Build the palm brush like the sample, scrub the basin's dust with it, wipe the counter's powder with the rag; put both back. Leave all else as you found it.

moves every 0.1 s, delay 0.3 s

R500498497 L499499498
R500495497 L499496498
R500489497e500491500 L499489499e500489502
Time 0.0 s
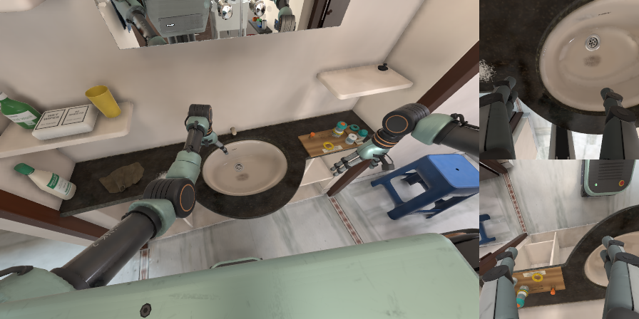C554 R607631334500600500401500488126t500425646i512574647m488574647e635552262 L466657372500600500599500512126t500575645i512426647m488426647e457597293

R499481497e500483500 L499482499e499480502
R500477497e500478500 L499477499e499476501
R500479496e500481500 L499480497e499478501
R500485496e500486499 L499486498e499483501
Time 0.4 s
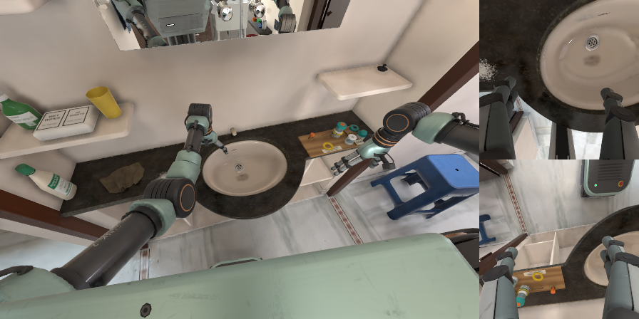C554 R607631334500600500401500488126t500425646i512574647m488574647e635551262 L466656372500600500599500512126t500575645i512426647m488426647e457597293

hold
hold
hold
hold
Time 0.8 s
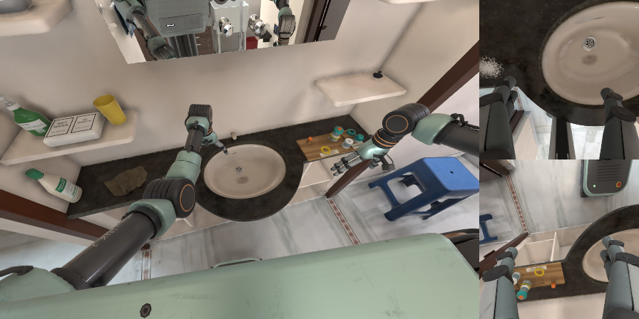C554 R607632334500600500401500488126t500425646i512574647m488574647e635552262 L466657372500600500599500512126t500575645i512426647m488426647e457598293

hold
R493500497502500500500t500506500i500494500m500494500 L504503494499499496500t500493500i500507500m500507500
R485503496504501500500t500512500i500488500m500488500 L509508489497497493500t500488500i500512500m500512500
R476508494506501500500t500511500i500489500m500489500 L512513485496495490500t500489500i500511500m500511500
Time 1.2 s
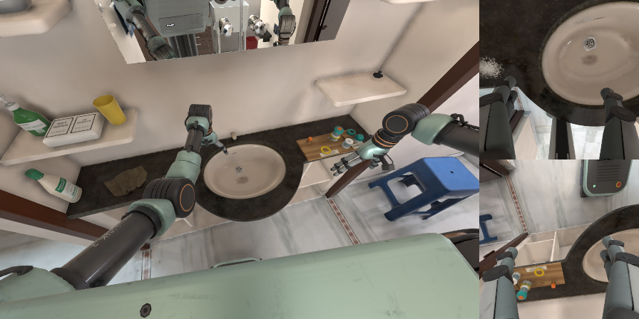C554 R607632333500600500401500488126t500425646i512574647m488574647e635552262 L466657372500600500599500512126t500575645i512426647m488426647e457597293

R470511493508501501500t500509499i500490499m500490499 L515514483495495488500t500491500i500511500m500511500
R466514492509501501500t500507500i500490500m500490500 L516514482495495486500t500493500i500511500m500511500
R462515492510502501500t500506500i500489500m500489500 L517512482494494486500t500494500i500511500m500511500
R458517493512502502500t500506500i500488500m500488500 L517512481494494486500t500494500i500511500m500511500
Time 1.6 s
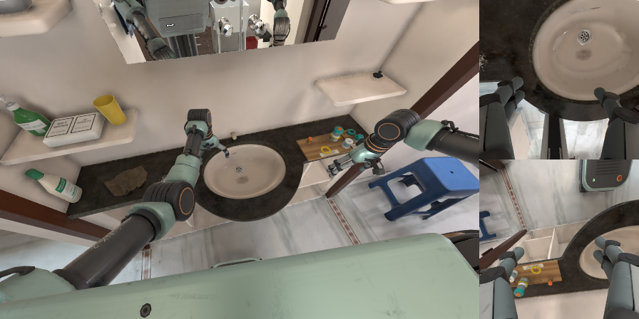C554 R600634333500600506401501489108t500437646i512562647m488562647e635554261 L470661368511599495598490517108t500563646i512438647m488438647e456599291

R459516494511502501500t500507500i500490500m500490500 L517510480493494486500t500494500i500504500m500504500
R461515494510502501500t500507500i500496500m500496500 L517509480493493486500t500493500i500504500m500504500
R468511496508501501500t500508500i500497500m500497500 L517508480492493485500i500500499m500500499
R480507496505501500500t500499500i500498500m500498500 L517507480492493484500t500498500i500506500m500506500
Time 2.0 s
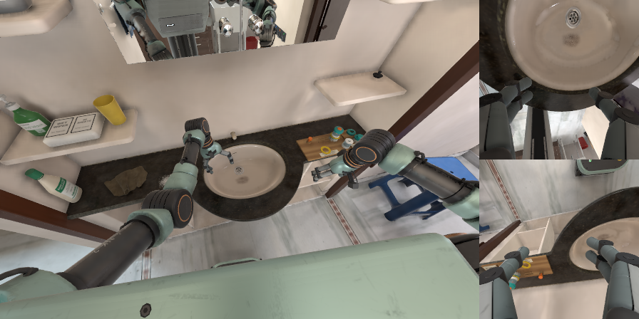C554 R582643331498597523400500492083t500446646i512547647m488547647e627587252 L479667359533593487592471528085t500554646i512452647m488452647e453605287

R490503498503500500500t500506500i500490499m500490499 L516504481492492484500i500502500m500502500
Rt500503500i500499500m500499500 L517503480491492484500t500499499
R500500498500500500500t500506500i500498500m500498500 L516500481491493485500t500490500i500507500m500507500
Rt500501499i500504500m500504500 L514499481491492485500t500498500i500499500m500499500
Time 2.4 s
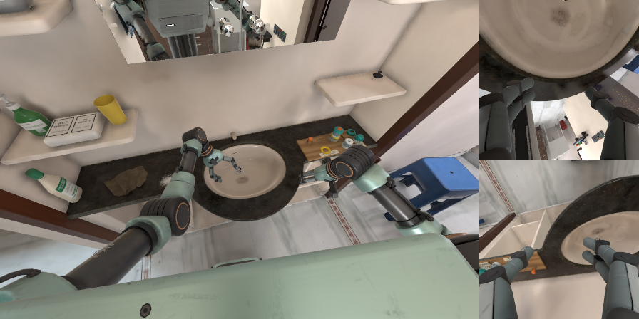C554 R573646331498595531400500493076t500450646i512544647m488544647e616604247 L487670352552584482581458540078t500550646i512455647m488455647e452608285

L511497483491492485500t500499500
L510496483490493484500
R499498499 L509494484490493485500
L508493484491493485500
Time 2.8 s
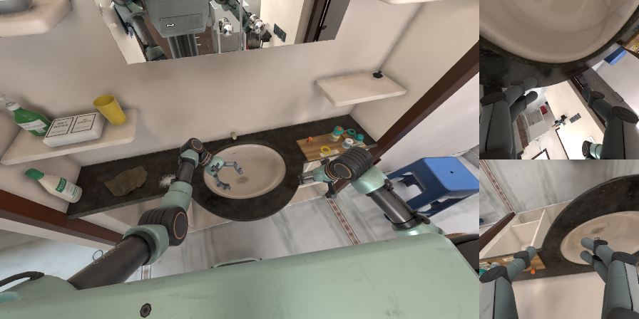C554 R572646330498595531400500493069t500455645i512542647m488542647e614605246 L493670344571568479565449555071t500545646i512457647m488457647e450613279

L507492486491493485500
L505491486490493485500
L503490487490493485500
L501490487490493485500
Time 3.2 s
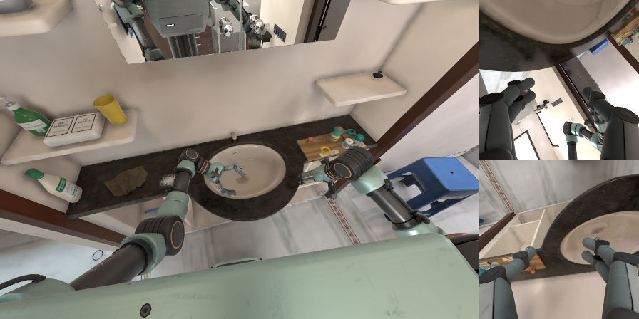C554 R572646331498595531400500493071t500455645i512543646m488543646e615605246 L498667338586547479547445569074t500546646i512455647m488455647e448617275

L500488488490493485500
L498487489490493485500
L496487490490493485500
L494488490490493484500
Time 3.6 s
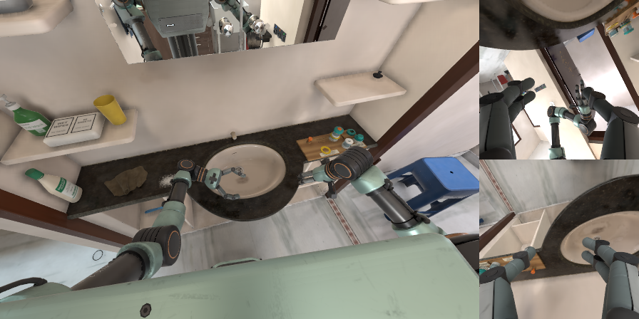C554 R572646331498595531400500493071t500455645i512543646m488543646e615605246 L500663333595525483528449581075t500546646i512455647m488455647e445620269

L492487491490493484500
L490487491490493484500
L488487492491494485500
L486487492491494484500
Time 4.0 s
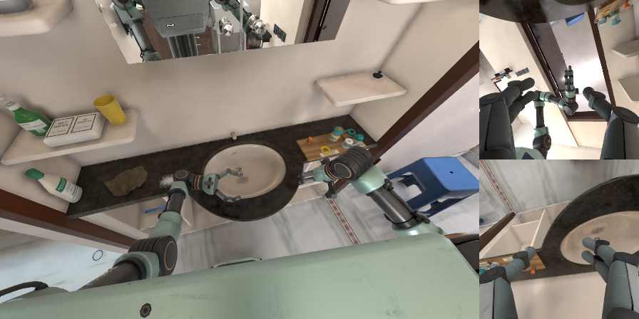C554 R572646331498595531400500493071t500455645i512543646m488543646e614605246 L498657330600501491509458590075t500546646i512455647m488455647e443623263

L484487493491494484500
L482487493491494484500
L484489494492495487500
L488492495494496490500
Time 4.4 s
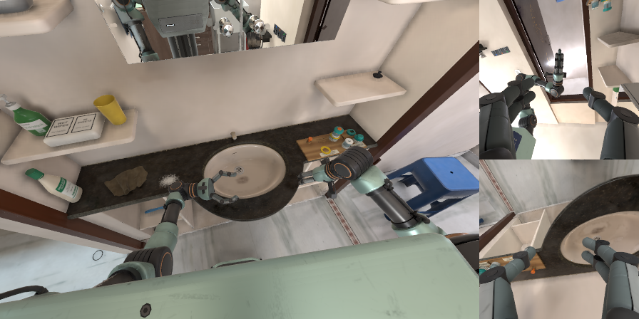C554 R572646331498595531400500493071t500455645i512543646m488543646e614605246 L492651327597476503490473596075t500546646i512455647m488455647e440626256

L493496497497498494500
hold
L499499499
hold
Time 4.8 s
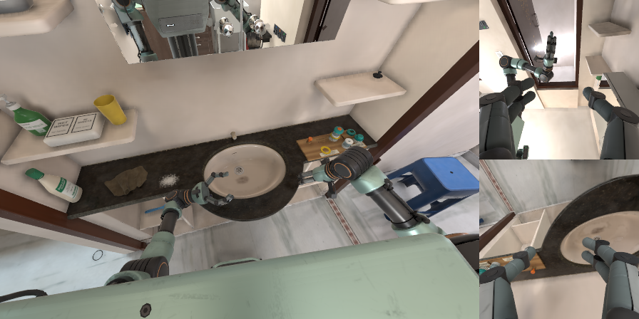C554 R572646331498595531400500493071t500455645i512543646m488543646e615605246 L487647326592463511482484597075t500546646i512455647m488455647e439627252

hold
hold
L499498498
R499498497 L499498497
hold
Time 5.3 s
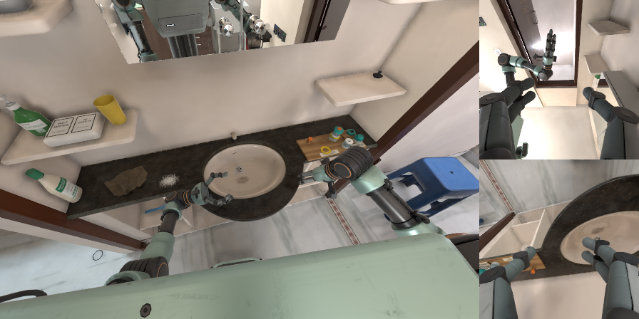C554 R572646331498595531400500493071t500455645i512543646m488543646e614605246 L487647326592463511482484597075t500546646i512455647m488455647e439627251

hold
hold
hold
B501496501
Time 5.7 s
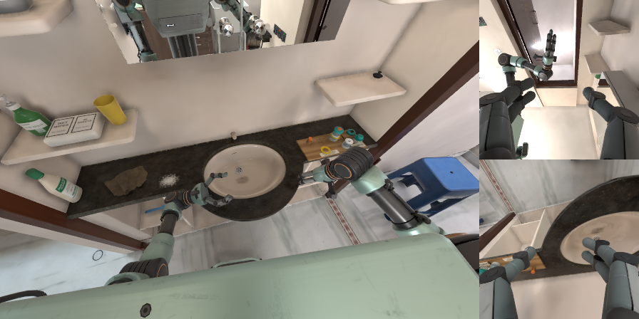C554 R572646330498595531400500493071t500455645i512543646m488543646e615605246 L487647325592463511482484597075t500546646i512455647m488455647e439628251

B503489503
B506479505
B509470507
B512462509
B514454511
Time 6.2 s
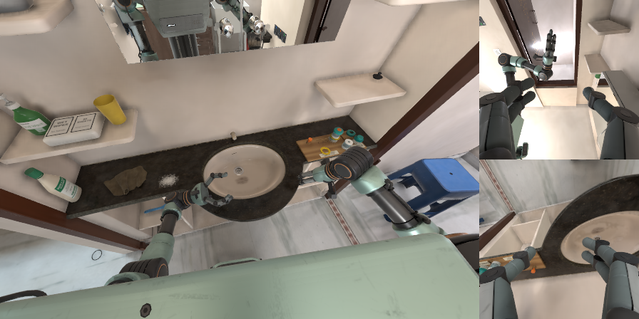C554 R573646331498595531400500493072t500455645i512543646m488543646e615605246 L487647326592462511482484597075t500546646i512455647m488455647e440628251

B516448513
B517444514
B519439515
B520435516
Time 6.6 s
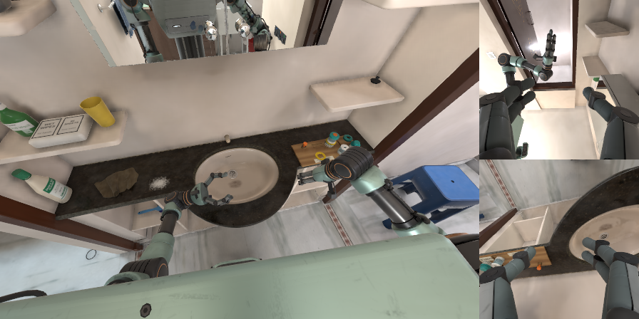C554 R572646331498595531400500493072t500455645i512543646m488543646e612605245 L487647326592463511482484597075t500546646i512455647m488455647e437628250

B520433517
B520433517
B521432517
B521434517
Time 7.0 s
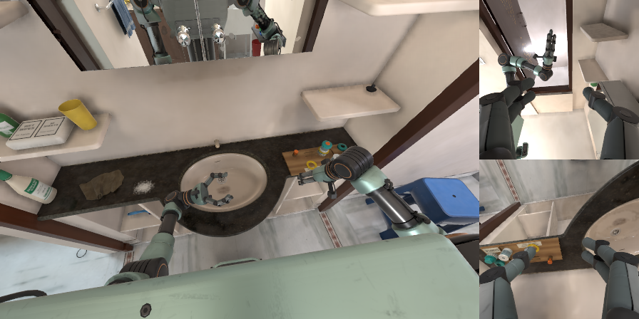C554 R572646330498595531400500493072t500455645i512543646m488543646e615605246 L487647325592463511482484597075t500546646i512455647m488455647e439628251

B520436516
B519439515
B517444514
B515450512
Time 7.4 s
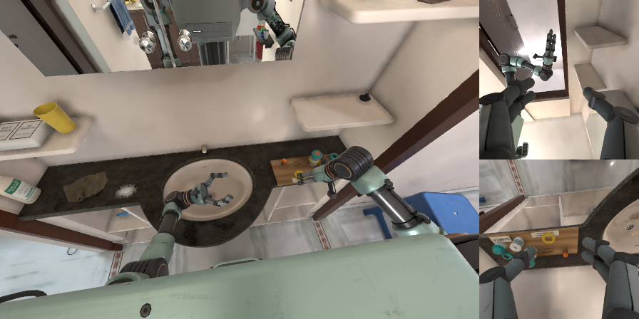C554 R572646330498595531400500493072t500455645i512543646m488543646e611605244 L486647325592463511482484597075t500546646i512455647m488455647e435628250

B513457511
B511465509
B508473507
B505481505
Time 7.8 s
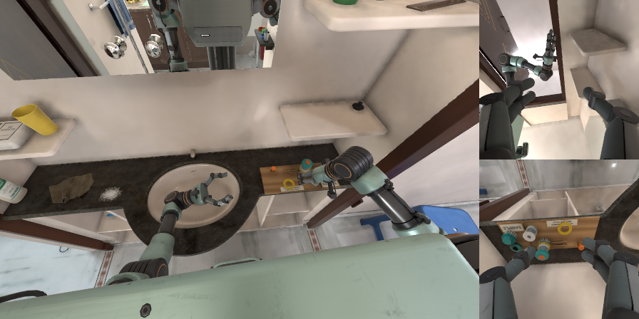C554 R572646330498595531400500493072t500455645i512543646m488543646e613605246 L486647325592463511482484597075t500546646i512455647m488455647e438628250

B502490502
R498498498
hold
hold
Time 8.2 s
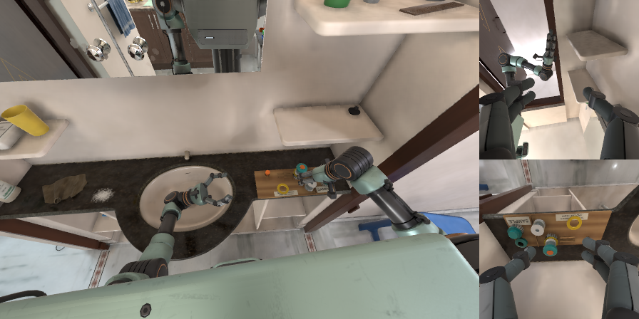C554 R571646330498595531400500493072t500455645i512543646m488543646e613605245 L486647325592463511482484597075t500546646i512455647m488455647e438628250

hold
hold
hold
hold
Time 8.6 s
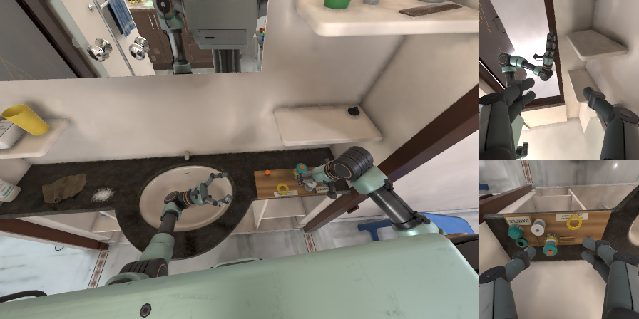C554 R572646330498595531400500493072t500455645i512543646m488543646e615605246 L487647325592463511482484597075t500546646i512455647m488455647e439628251

hold
hold
hold
R505503502t500502500i500499500m500499500 L499500500
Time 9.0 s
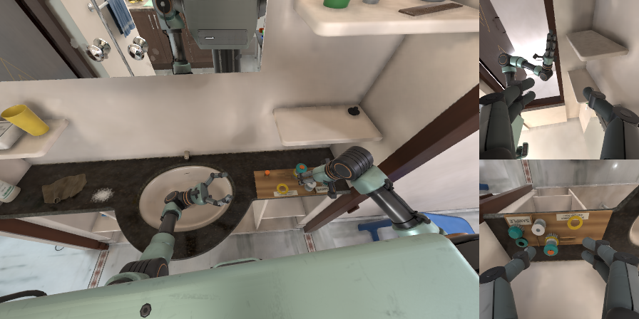C554 R572646330498595531400500493072t500455645i512543646m488543646e615605246 L487647325592463511482484597075t500546646i512455647m488455647e439628251

R512508505499501500500t500505500i500496500m500496500 L499501500
R522515511497502500500t500501500i500499500m500499500
R531522516496503500500t500500501
R539528520495503500500
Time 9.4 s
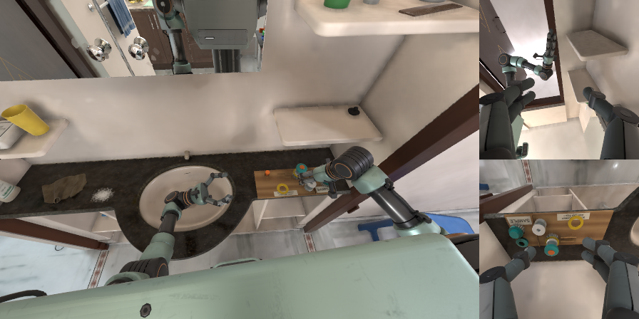C554 R574647331498595531400500493070t500456645i512543646m488543646e615605246 L487647326592463511482484597075t500546646i512455647m488455647e439628251

R545532522495503500500
R547533523495504500500
R547533523495504499500
R542530521495503499500
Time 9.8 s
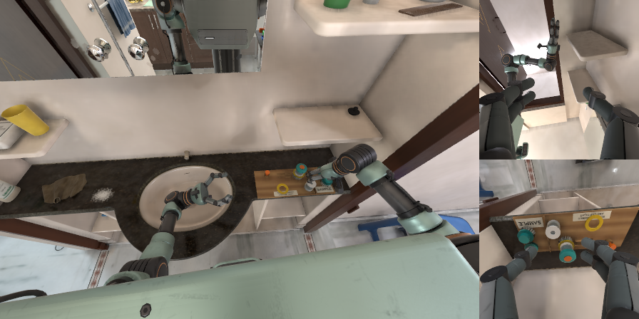C554 R588658338499597524400499497068t500456646i512542646m488542646e617602249 L486647326592463511482484597075t500546646i512455647m488455647e439627251

R537526518496503499500
R526518513497503499500
R515511507
R507504503
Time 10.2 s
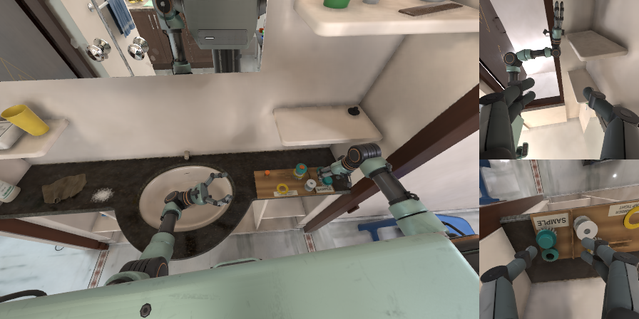C554 R607672347499599516400499502068t500457646i512542646m488542646e612606257 L486647326592463511482484597075t500546646i512455647m488455647e439628251

R502500500500500499500
hold
hold
hold
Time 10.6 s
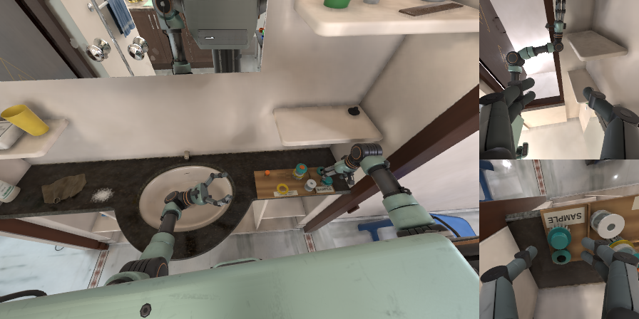C554 R614676350500599514400500504068t500457646i512542646m488542646e609608263 L486647325592463511482484597075t500546646i512455647m488455647e439628251

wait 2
R499504499
R499510500
R499517502
R499522504
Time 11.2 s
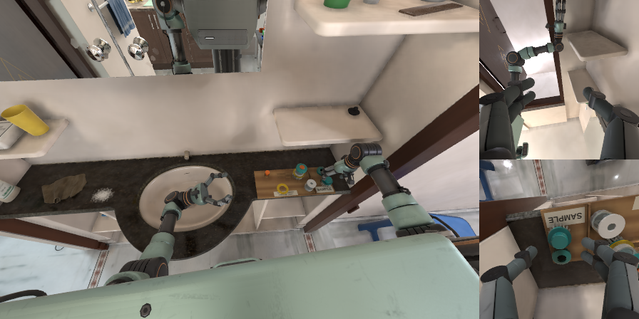C554 R613676350501599514400500504068t500457646i512542646m488542646e608608263 L486647325592463511482484597075t500546646i512455647m488455647e439628251

R499521503
R499517502
R499512501
R499508500
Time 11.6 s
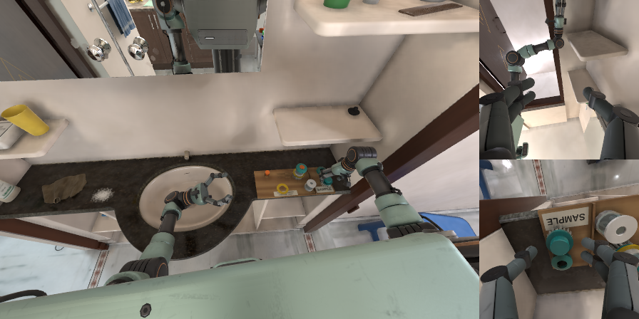C554 R614683352501599514400500504068t500457646i512542646m488542646e604611265 L486647326592463511482484597075t500546646i512455647m488455647e439628251

R499503499
hold
R499499499
hold
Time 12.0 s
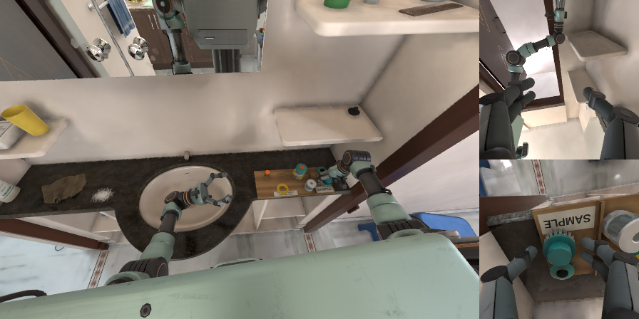C554 R613690352501599514400500504068t500457646i512542646m488542646e601613268 L486647325592463511482484597075t500546646i512455647m488455647e439628251

Rt500504499i500496500m500496500
Rt500511499i500488500m500488500
Rt500512500i500488500m500488500
Rt500512500i500488500m500488500
Rt500505500i500497500m500497500
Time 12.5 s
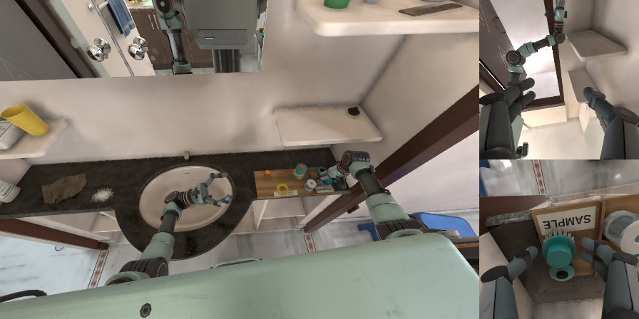C554 R613690352501599514400500504064t500459645i512540646m488540646e601613268 L486647325592463511482484597075t500546646i512455647m488455647e439628251

Rt500506498i500495499m500496499
Rt500516495i500488497m500489497
Rt500524492i500481495m500481495
hold
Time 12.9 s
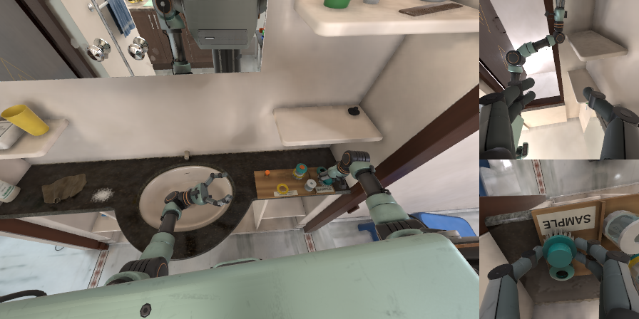C554 R613690352501599514400500504046t500468646i512531647m488531647e601613268 L486647325592463511482484597075t500546646i512455647m488455647e439628251

Rt500524492i500479494m500480494
Rm500480495
hold
hold
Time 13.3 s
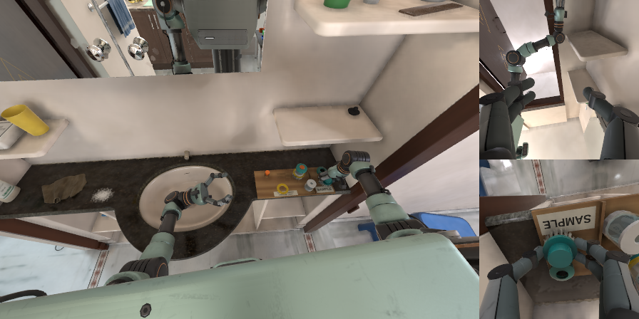C554 R613690352501599514400500504043t500470645i512530646m488530646e601613268 L486647325592463511482484597075t500546646i512455647m488455647e439628251

hold
R499497499
R499492498
R500486497
R500477496
R498471494
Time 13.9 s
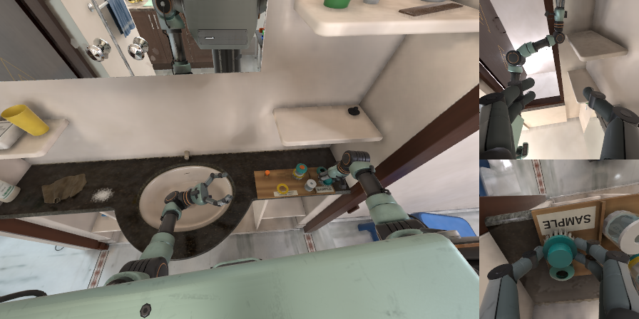C554 R613690352501599514400500504043t500470645i512530646m488529646e601613268 L486647325592463511482484597075t500546646i512455647m488455647e439628251

R490470493500499503500
R480473491500498506500
R465475490499497511500
R453480487499496515500
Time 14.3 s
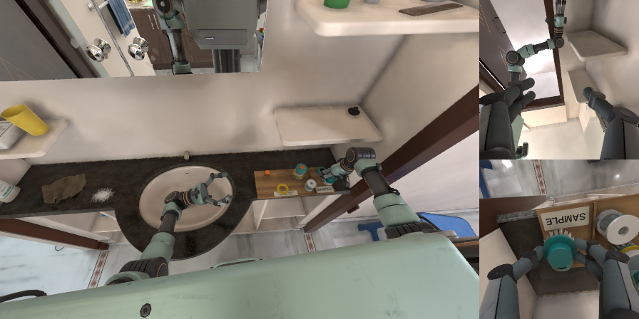C554 R613682351501599514400500504043t500470645i512530646m488529646e605610264 L486647325592463511482484597075t500546646i512455647m488455647e439628251

R446481486499496517500
R444481486500496518500
R444481486500495518500
R445482486500495518500
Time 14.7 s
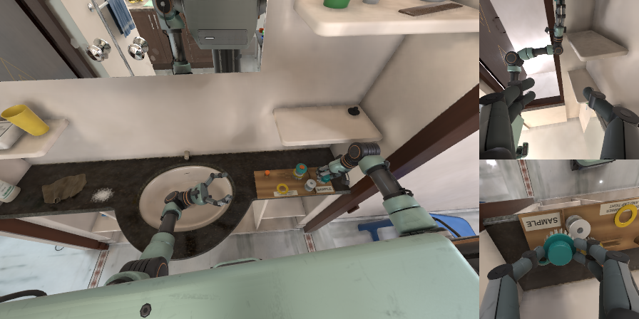C554 R597671347483598513401483500043t500470645i512530646m488529646e610608259 L486647325592463511482484597075t500546646i512455647m488455647e439627251

R444482486500495518500
R444482487500496518500
R444482486500496518500
R445483486500496518500
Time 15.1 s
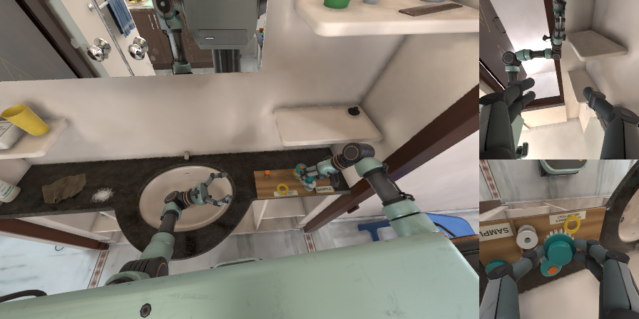C554 R573664342459590512409459493043t500470645i512530646m488529646e609610256 L486647326592463511482484597075t500546646i512455647m488455647e439627251

R444482486501496518500
R445482487501496518500
R444482486501495518500
R444483486501495518500
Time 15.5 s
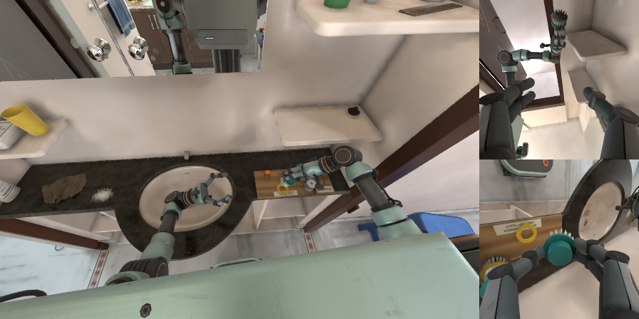C554 R552657337439578509421440489043t500470645i512530646m488529646e604614254 L486647325592463511482484597075t500546646i512455647m488455647e439627251

R445483487501496517500
R447484487501497517500
R452485488501497516500
R457487489501497514500 L500499499
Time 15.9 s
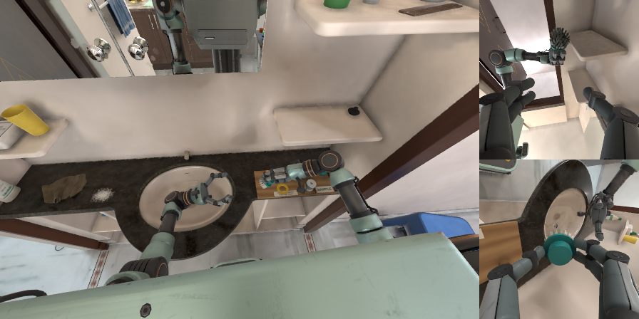C554 R525649332418557506443420482043t500470645i512530646m488529646e586624250 L487647326592463511482484597075t500546646i512455647m488455647e439628251

R469490492501498510500
R481494494500499506500
R493497497
hold
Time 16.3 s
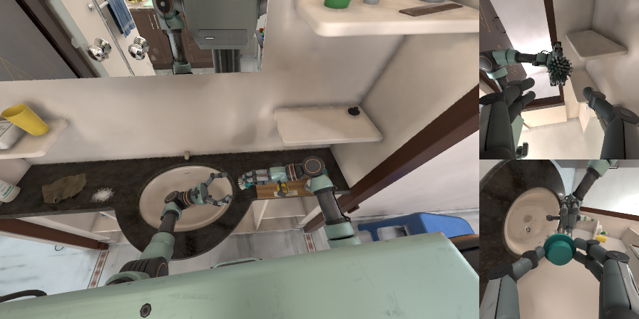C554 R507643328408540503460411479043t500470645i512530646m488529646e573628248 L487647326592463511482484597075t500546646i512455647m488455647e439627251

R501499499
hold
hold
hold
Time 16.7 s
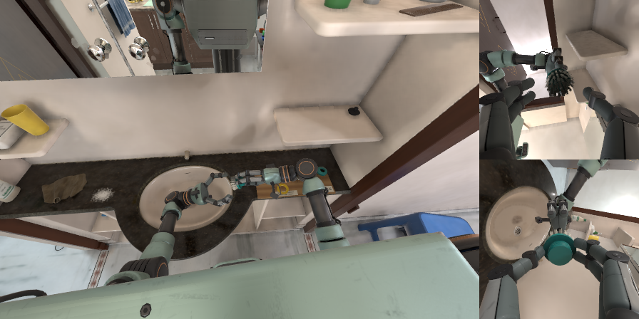C554 R502641327406535503465409479043t500470645i512530646m488529646e569629247 L487647326592463511482484597075t500546646i512455647m488455647e439627251

hold
R497501499499497501500
R493503499498494501500
R488504499497492501500
R486504499497493501500
R486504498498496500500
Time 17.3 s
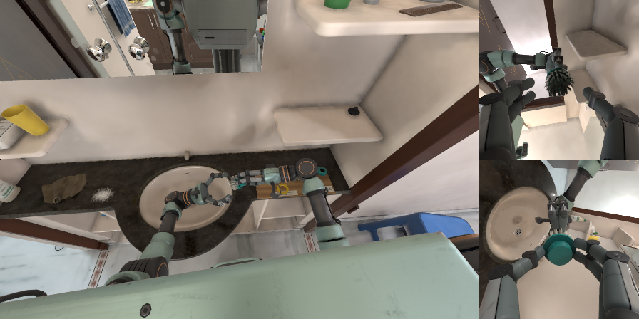C554 R502642327406535501466408479043t500470645i512530646m488529646e568629248 L487647326592463511482484597075t500546646i512455647m488455647e439627251

R487504497
R489504497
R492503497
R495501498
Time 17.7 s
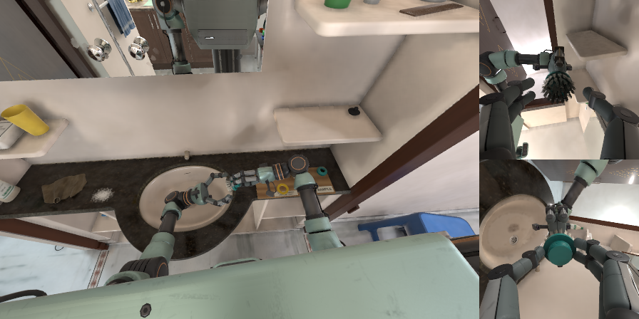C554 R496644326406533491469407479043t500470645i512530646m488529646e561630253 L487647326592463511482484597075t500546646i512455647m488455647e439627251

hold
hold
hold
hold
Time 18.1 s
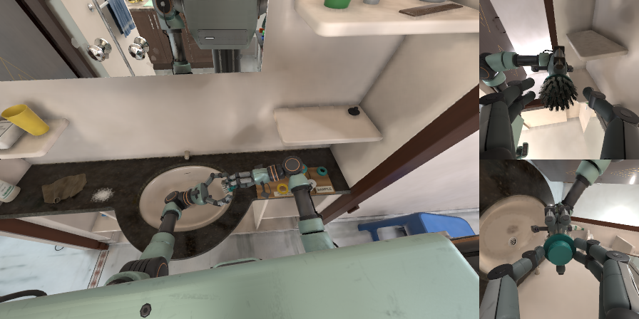C554 R493645326406534491469407479043t500470645i512530646m488529646e557630252 L487647326592463511482484597075t500546646i512455647m488455647e439628251

hold
R501499499
hold
R501499500
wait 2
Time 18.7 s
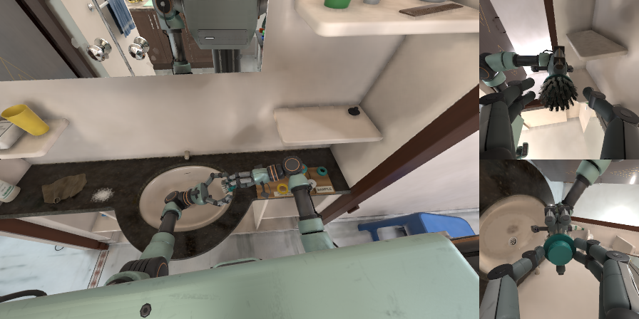C554 R493645326406534491469407479043t500470645i512530646m488529646e557630252 L487647326592463511482484597075t500546646i512455647m488455647e439627251

hold
Lt500492500i500508500m500508500
Lt500488500i500512500m500512500
Lt500488500i500512500m500512500
Lt500488500i500512500m500512500
Lt500488500i500512500m500512500
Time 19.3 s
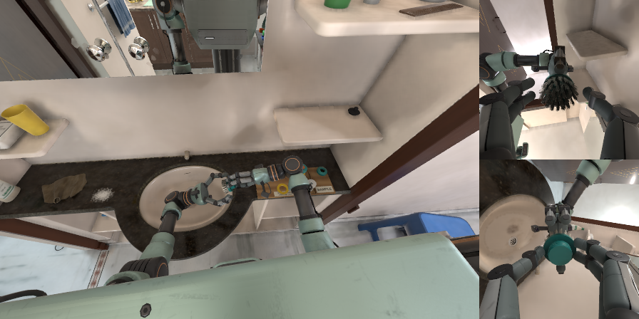C554 R493645326406534491469407479043t500470645i512530646m488529646e557630253 L487647326592463511482484597072t500545646i512456647m488456647e439627251

Lt500496499i500503499m500503499
Lt500489497i500507498m500507498
Lt500480493i500514496m500514496
Lt500476491i500518495m500518495
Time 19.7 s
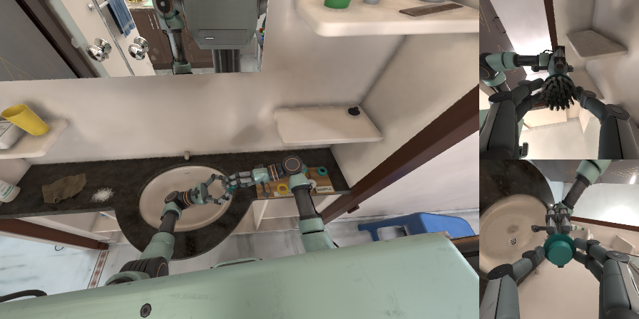C554 R493645326406534491469407479043t500470645i512529646m488529646e557630253 L487647326592463511482484597043t500530646i512470647m488471647e439627251

hold
Lt500476491i500520494m500520494
hold
hold
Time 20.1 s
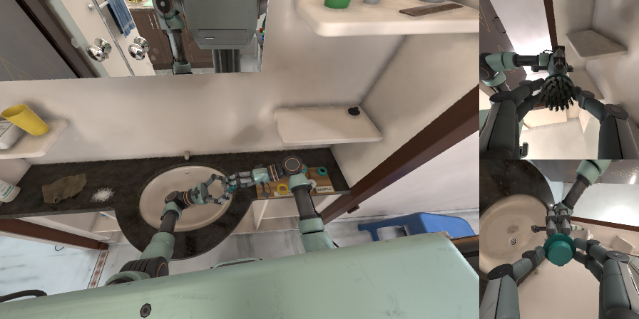C554 R493645326406534491469407479043t500470645i512529646m488529646e557630252 L487647326592463511482484597039t500528645i512472646m488472646e439627251

Rt500515496i500483496m500483496
Rt500506502i500498502m500498502
Rt500482506i500516504m500516504
Rt500462502i500535503m500534502
Rt500460498i500540498m500537499
Rm500526497
Rt500489496i500514496m500515496
Rt500495498
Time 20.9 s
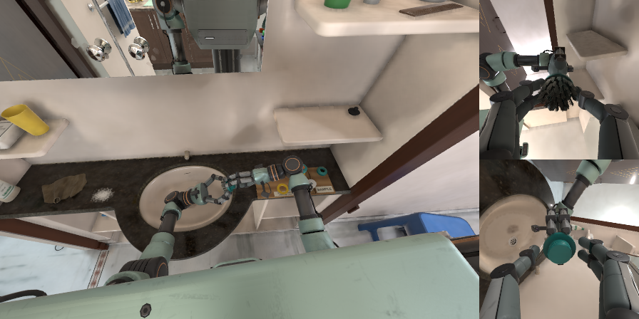C554 R493645326406534491469407479076t500452651i512545651m488545651e557630253 L487648326592463511482484597039t500528645i512472646m488472646e439627251

Rm500504499
R503498499t500508500i500492500m500493500
R508496500t500513500i500488500m500488500
R516494501t500512500i500489500m500489500
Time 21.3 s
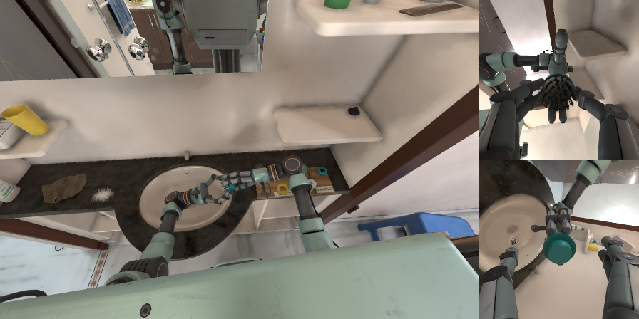C554 R493645326406534491469407479126t500425646i512573647m488572647e557630253 L487647326592463511482484597039t500528645i512472646m488472646e439627251

R523493503500500499500t500508499i500489499m500490499
R528496504500501495500t500506500i500489500m500490500
R528504505499503490500t500505500i500489500m500489500
R527511506499505485500t500506500i500488499m500489500
